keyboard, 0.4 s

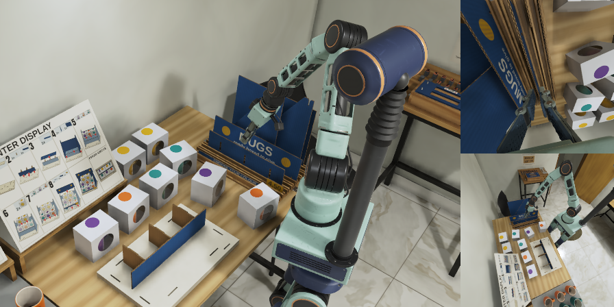R 168 1255 1598, -29 94 20, -59 -1 -81, 12. Base. Camera 1388, 6 64 77, 100 -9 0

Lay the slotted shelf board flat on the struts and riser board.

> d2 f15 w3
